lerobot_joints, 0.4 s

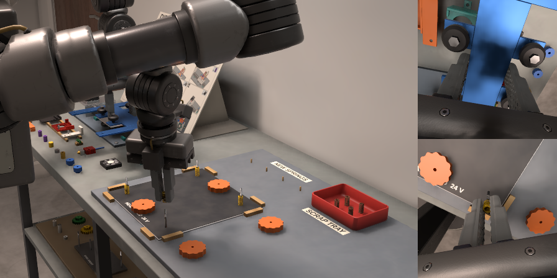R joints 103 16 -106 138 -69 -9 161, 367 -103 946, 10 11 -99, 75 -66 0, 9. L joints 118 40 -124 134 -65 6 96, 402 276 975, 0 0 -100, -99 -13 0, 44. Torso joints 740. Camera 15 -1104 1456, 38 86 -36, 91 -41 -1
{"right_j1.pos": 103.2, "right_j2.pos": 15.9, "right_j3.pos": -106.5, "right_j4.pos": 138.0, "right_j5.pos": -69.3, "right_j6.pos": -9.0, "right_j7.pos": 161.1, "right_grip.pos": 8, "left_j1.pos": 118.3, "left_j2.pos": 40.5, "left_j3.pos": -123.8, "left_j4.pos": 133.7, "left_j5.pos": -65.0, "left_j6.pos": 5.6, "left_j7.pos": 95.6, "left_grip.pos": 40, "t1.pos": 739.7}

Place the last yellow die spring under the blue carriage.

{"right_j1.pos": 101.6, "right_j2.pos": 15.6, "right_j3.pos": -107.3, "right_j4.pos": 137.5, "right_j5.pos": -69.4, "right_j6.pos": -10.7, "right_j7.pos": 160.5, "right_grip.pos": 5, "left_j1.pos": 118.4, "left_j2.pos": 40.5, "left_j3.pos": -123.7, "left_j4.pos": 133.7, "left_j5.pos": -65.0, "left_j6.pos": 5.7, "left_j7.pos": 95.7, "left_grip.pos": 31, "t1.pos": 739.8}
